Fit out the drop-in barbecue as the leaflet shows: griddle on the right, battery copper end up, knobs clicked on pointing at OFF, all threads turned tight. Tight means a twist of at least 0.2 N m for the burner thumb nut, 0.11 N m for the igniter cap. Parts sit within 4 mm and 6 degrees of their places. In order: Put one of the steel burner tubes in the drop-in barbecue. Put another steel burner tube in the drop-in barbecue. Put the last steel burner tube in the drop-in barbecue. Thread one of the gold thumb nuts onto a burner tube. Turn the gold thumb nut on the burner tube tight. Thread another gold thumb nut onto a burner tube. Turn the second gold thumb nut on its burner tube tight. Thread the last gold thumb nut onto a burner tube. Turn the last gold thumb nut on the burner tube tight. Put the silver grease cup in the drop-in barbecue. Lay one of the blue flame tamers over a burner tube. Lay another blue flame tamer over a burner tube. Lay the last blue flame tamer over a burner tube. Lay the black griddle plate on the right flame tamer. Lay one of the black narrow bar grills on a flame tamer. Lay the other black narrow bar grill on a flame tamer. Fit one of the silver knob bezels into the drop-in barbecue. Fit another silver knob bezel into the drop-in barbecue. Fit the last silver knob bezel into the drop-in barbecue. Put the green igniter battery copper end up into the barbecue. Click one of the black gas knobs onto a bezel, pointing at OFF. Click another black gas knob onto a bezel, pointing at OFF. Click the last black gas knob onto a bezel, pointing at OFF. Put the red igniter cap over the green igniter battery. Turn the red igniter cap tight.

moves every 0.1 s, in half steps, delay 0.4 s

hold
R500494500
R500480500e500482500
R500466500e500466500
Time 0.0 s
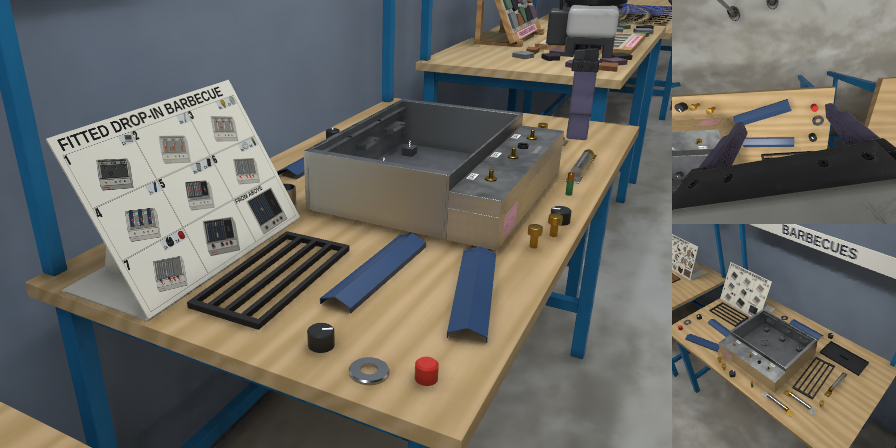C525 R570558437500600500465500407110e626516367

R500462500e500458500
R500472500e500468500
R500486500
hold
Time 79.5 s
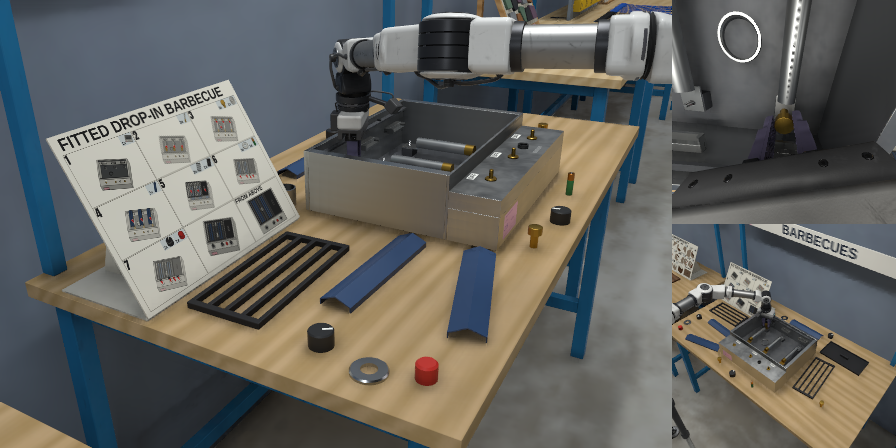C525 R509621574500600500462501407024e541546491

hold
hold
R500500500500502500510
hold
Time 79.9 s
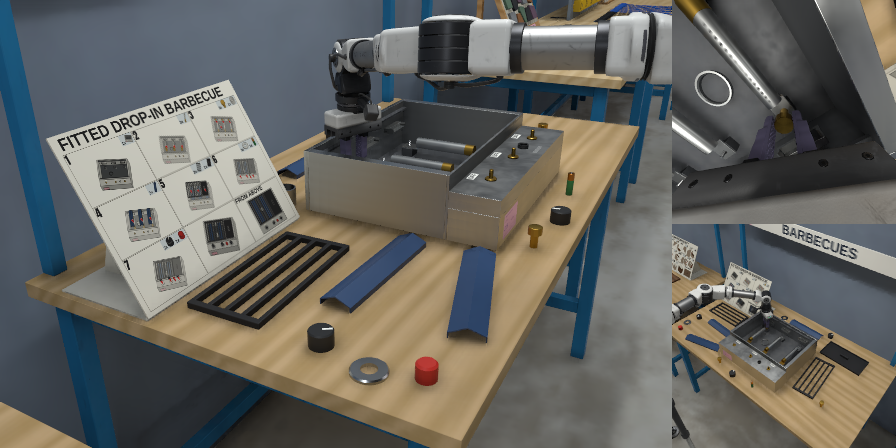C525 R508621574500600500416500446024e541546491

hold
hold
R500496500
R500474500
R500444500
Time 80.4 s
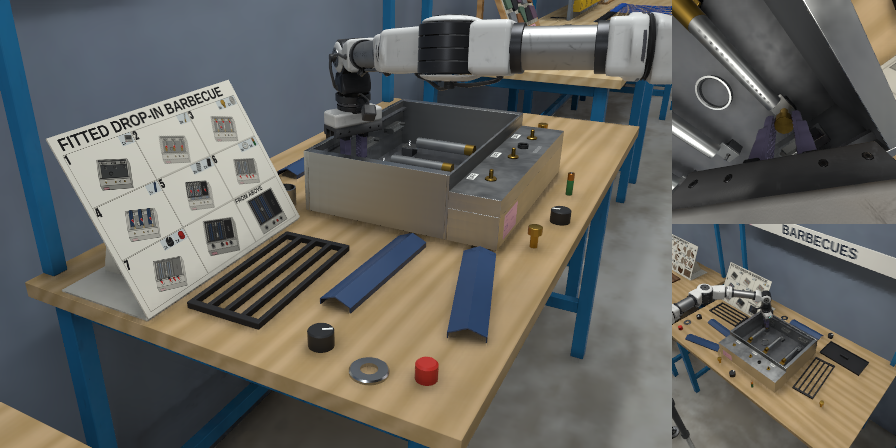C525 R508621574500600500415500447032e541546491

R506416496500494500500
R518406488500482500500
R545426467500454500500
R573456446500426500503
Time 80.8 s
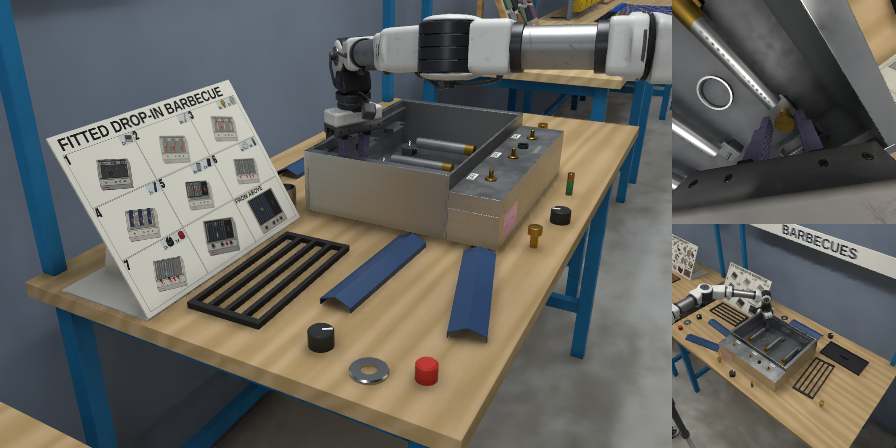C525 R509619574500600500415500447033e541545491

R588474436500410498500
R592476433500406498500
R594478433500406498500
R594482433500406498500e502452434
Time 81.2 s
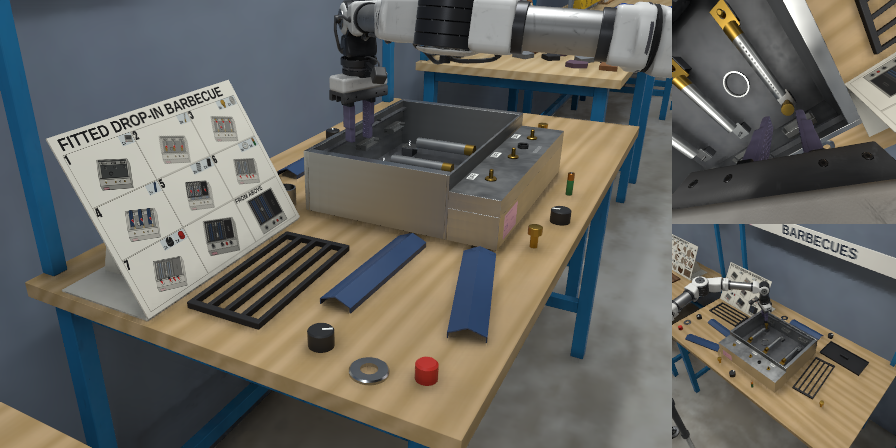C525 R515601569500600500429500429033e538533480

R594486433500406498500
R594490433500406498500
R596494433500406498500
R596498431500406498503
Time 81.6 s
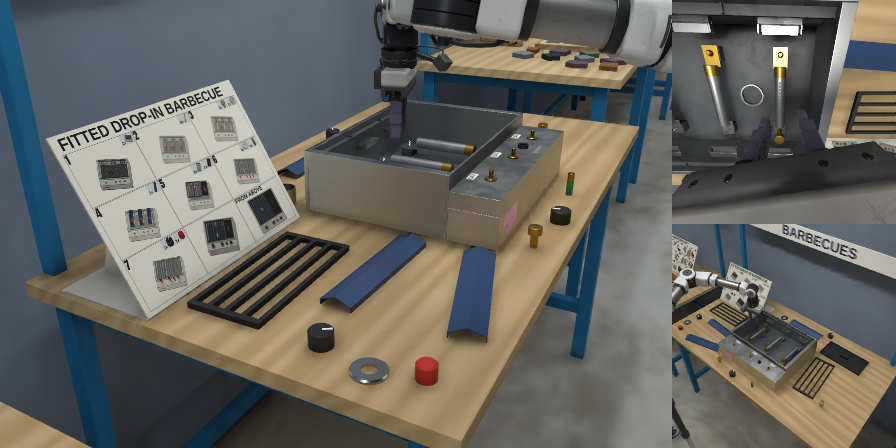C525 R535597555499600501489501401036e537524464

R594506431500406498500e505492456
R592516433500406496504e503502462
R590532438500410496500e503498476
R586546440500416498500e504494492
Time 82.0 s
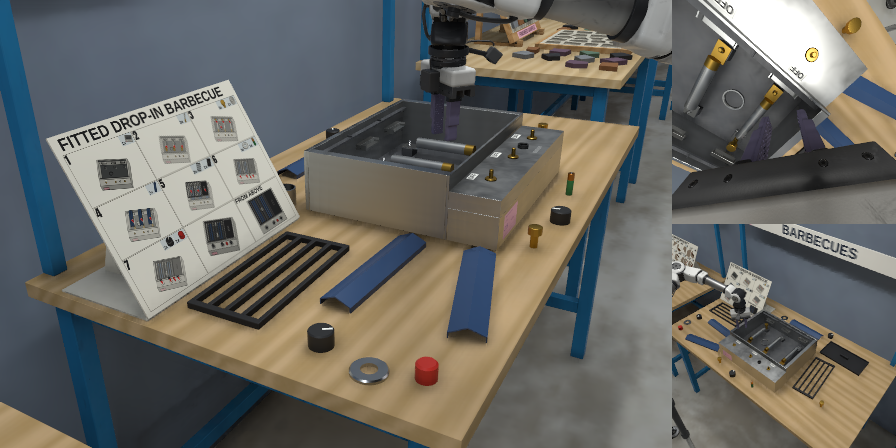C525 R554595541499600500554501416036e540514453

R579562444500422498500
R569572450500430498500
R551568465500450498500
R533554479500468500500
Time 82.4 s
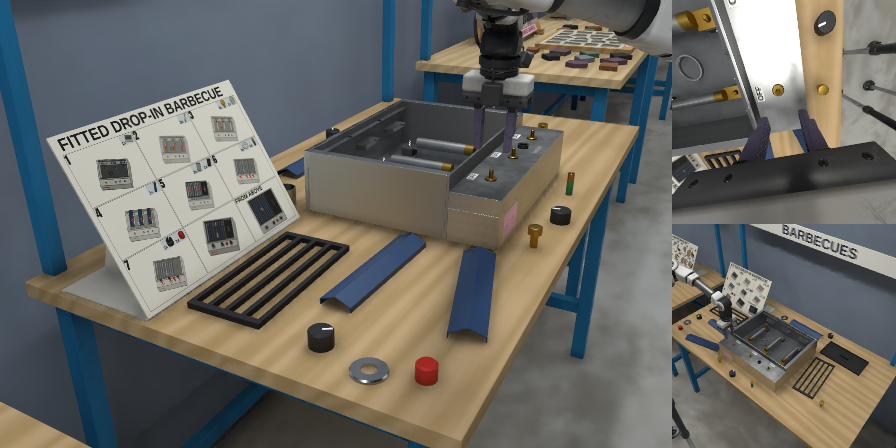C525 R574600528500600500594500467040e540513448

R516530490
R504510496
R500502500500500498500
hold
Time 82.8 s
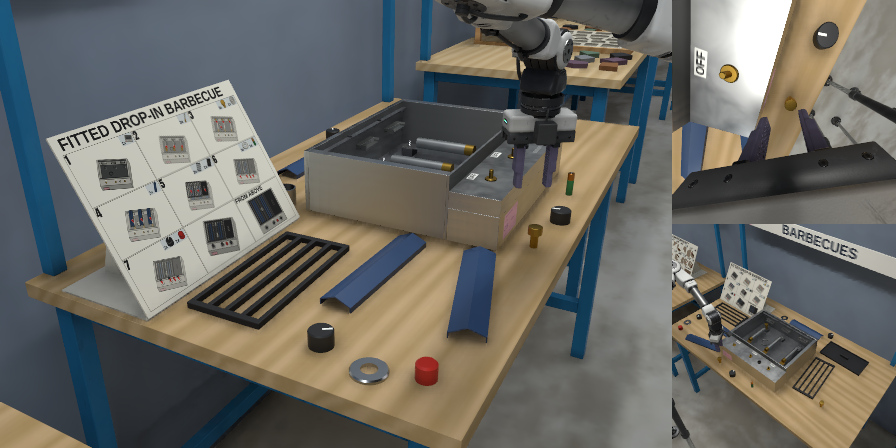C525 R586614518500600500600500510040e538519451

hold
hold
R500518498
R500540498498500502500
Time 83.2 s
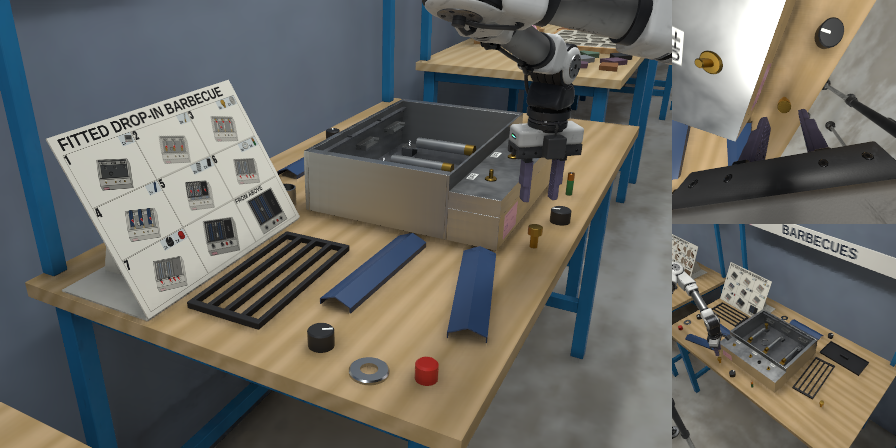C525 R587616518500600500599500514040e538520452

R500558498
R500564498
R500554498
R500536498
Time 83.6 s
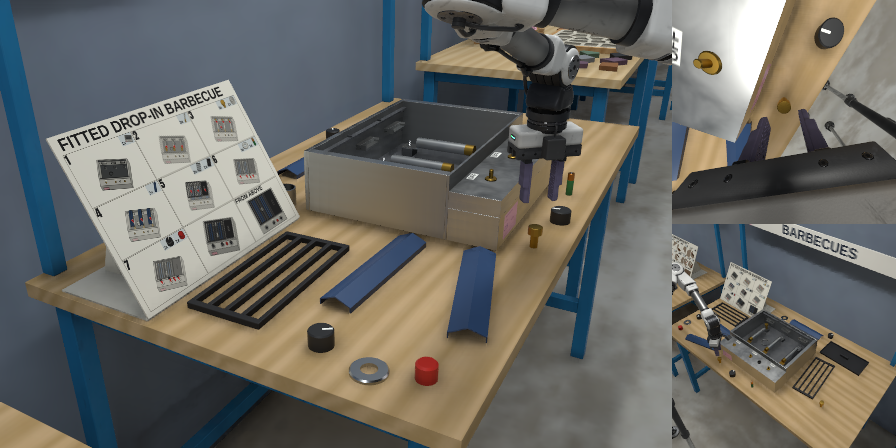C525 R587618518501600500599499514040e538521452

R500518500
hold
hold
R500498500500500500460
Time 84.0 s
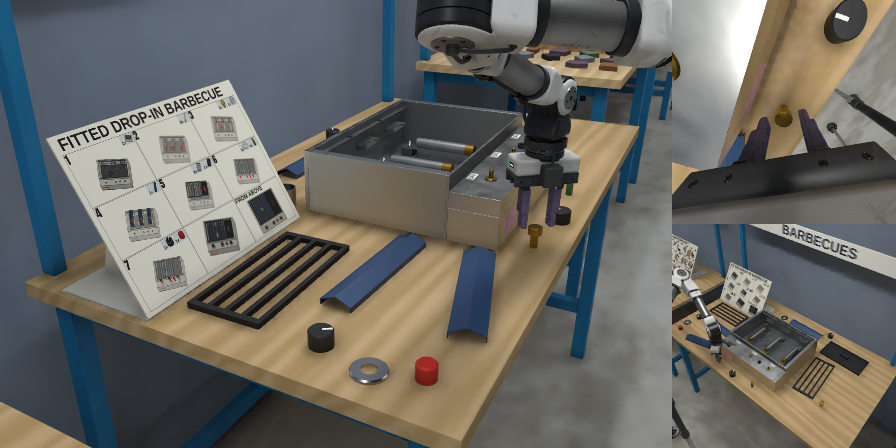C525 R587631517500600499599500514040e536530456

hold
R500500500
hold
hold
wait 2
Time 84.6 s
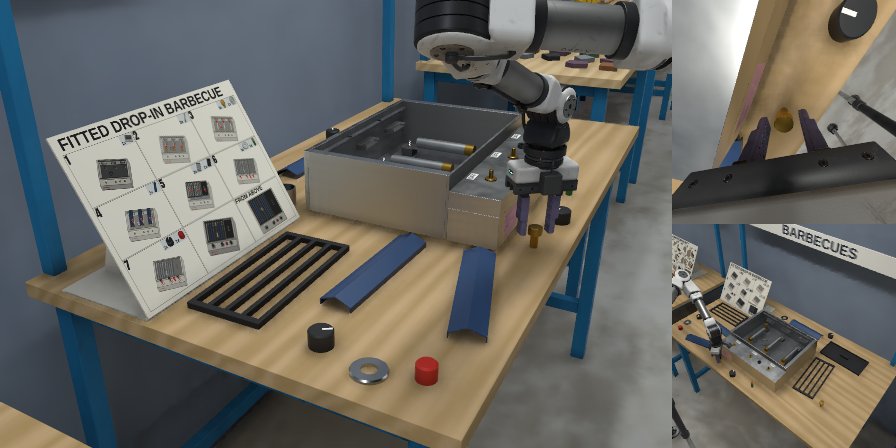C525 R587632517500600500599500514040e536531457

hold
R500472500
R500440500
R500412500
R500398500
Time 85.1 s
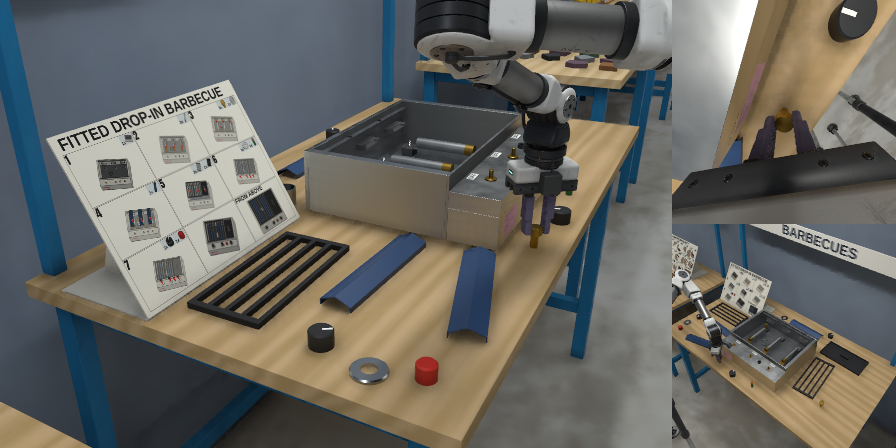C525 R587632517500600500599500514023e536531457

R500392502500500500500e517448458
R500392500e513476450
R500406500
R500426500
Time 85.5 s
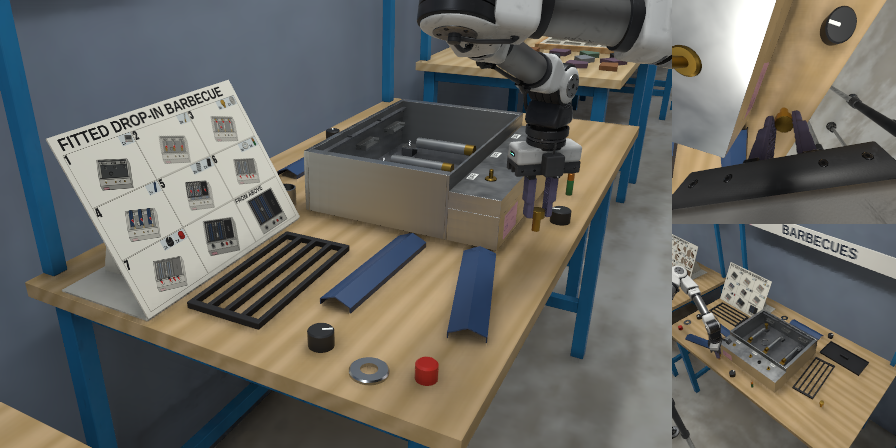C525 R587618517499600500599501514023e538519452

R500460500
R500486500
hold
hold
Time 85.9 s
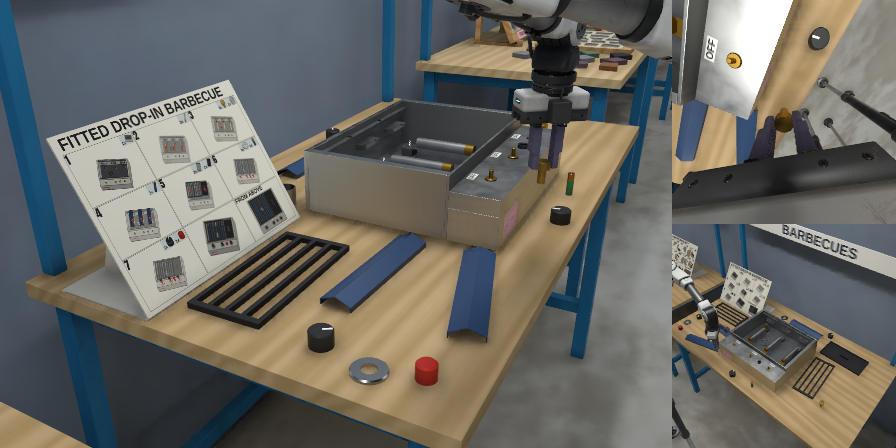C525 R588597517499600500599501514023e541513444

B501498500
B505492500
B511485501
B518477501
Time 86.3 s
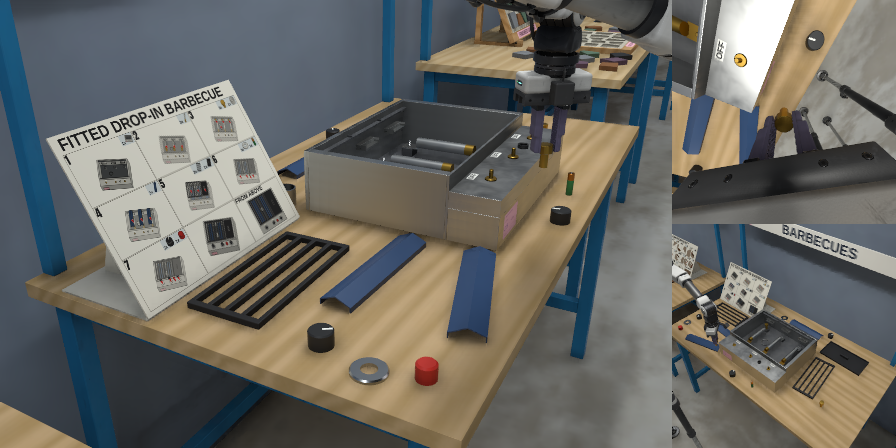C525 R588594517500600500599501514023e542512443

B523470501
B526465501
B528462501
B529460502
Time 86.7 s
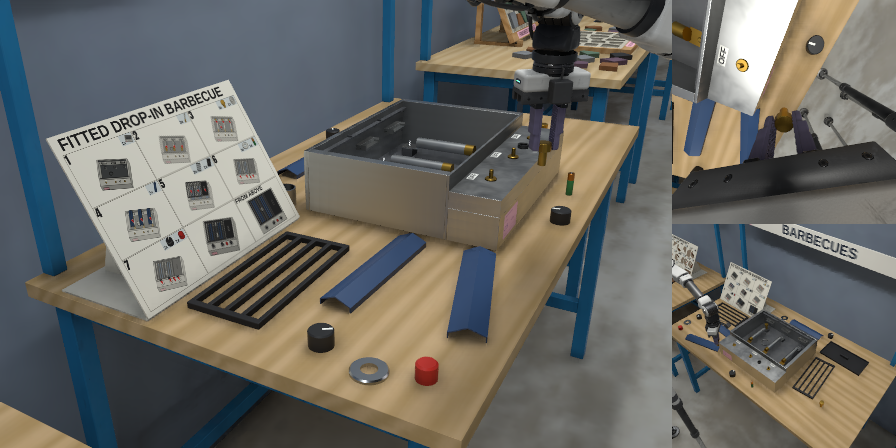C525 R587594522499600500599501514023e541512450

B529461502
B527464501
B524468501
B520474501
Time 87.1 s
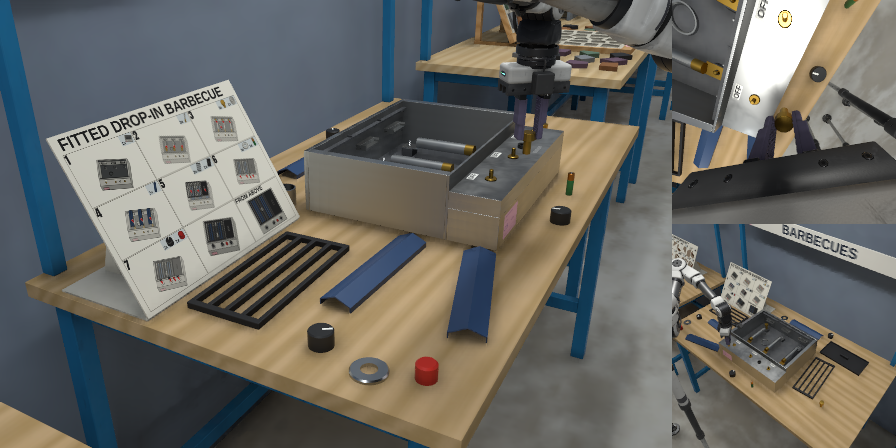C525 R585594538500600500599501514023e539512464

B514481501
B508489500
hold
hold
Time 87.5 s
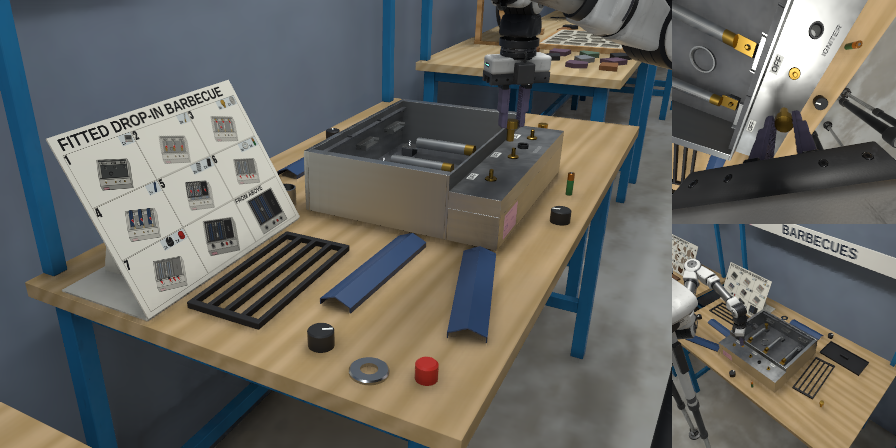C525 R582594558500600499599501514023e536512485

hold
hold
hold
R480500515500474500500e490532500
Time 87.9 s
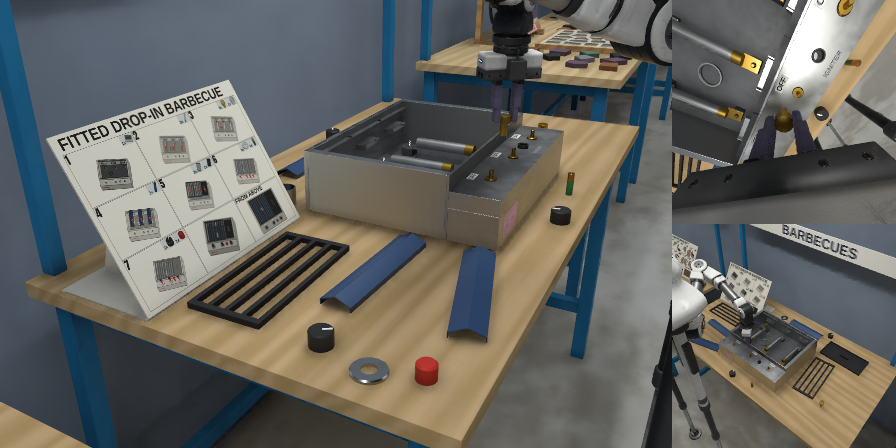C525 R581594563500600499599501515023e536512489

R459498529500446500500e488538504
R441500544500424498500
R433500550500414500500
R431498552500410500500
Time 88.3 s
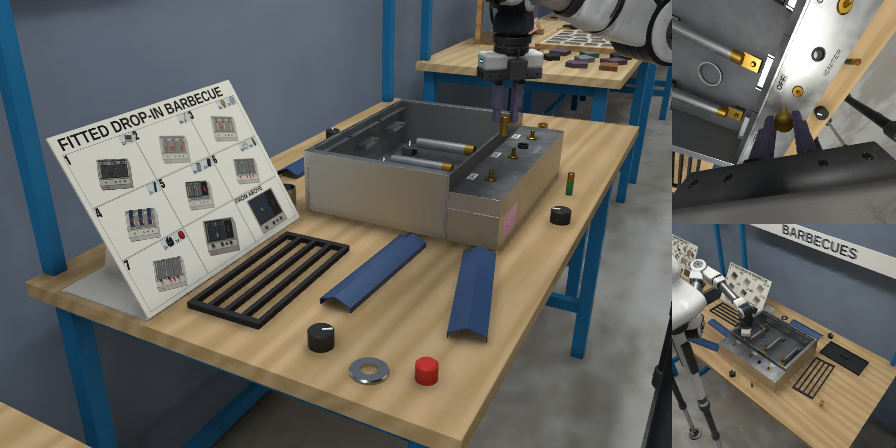C525 R581594563499600500599501516023e535514489

R431498552500410500500
R429498550500408500500
R429500552500408500500
R429500552500408502500
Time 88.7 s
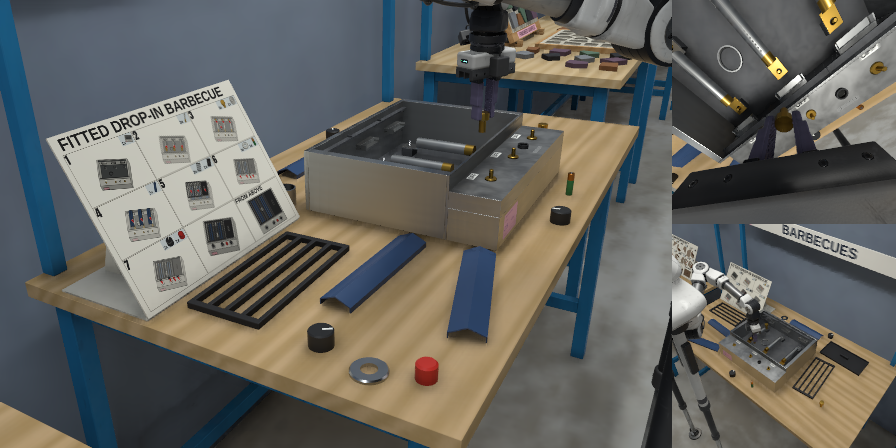C525 R569594573500600499575500566023e534515492

R431500552500408502500
R431500552500410500500
R429502552500410500500
R429504552500408500500
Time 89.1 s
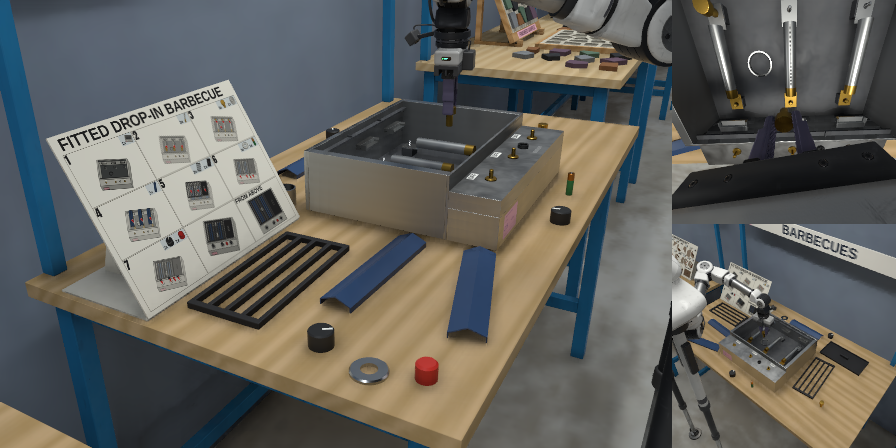C525 R554594584501600500517500599023e534514499

R431506550500410502500
R439518546500418502500
R447532539502430502500
R469550523502458502500e493534526
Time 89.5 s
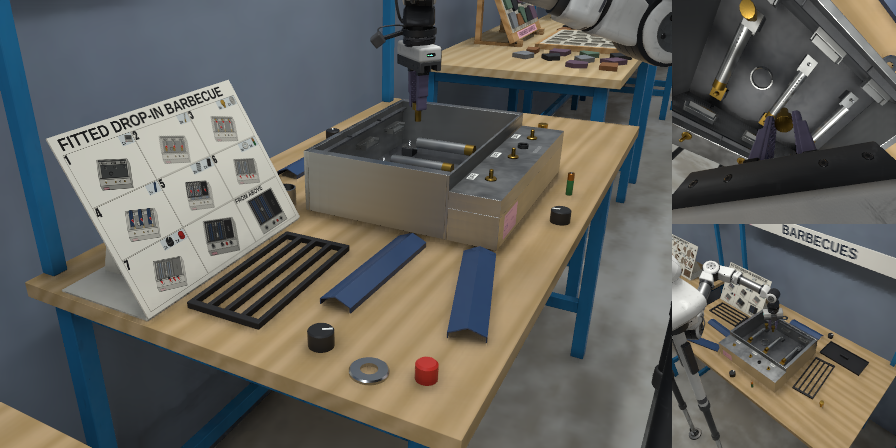C525 R539594594501600500452501588023e534513508

R490562508
R502564500
R502554500
R500532498
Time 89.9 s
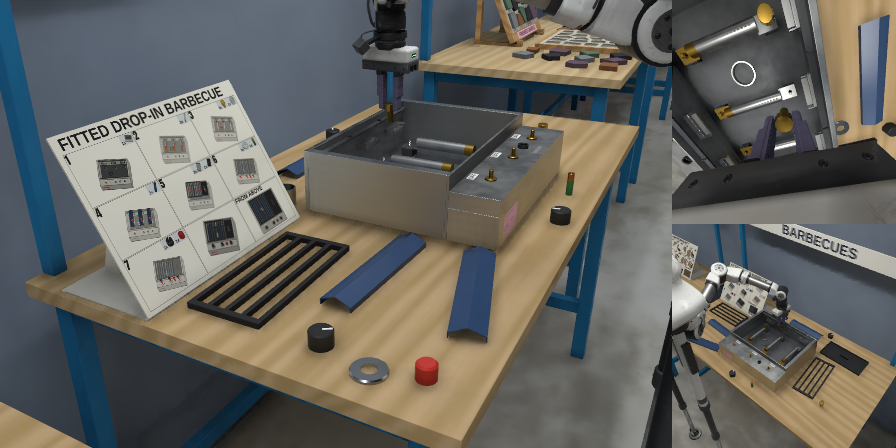C525 R527599604501600501413500549023e533517516

R500512498
hold
hold
hold
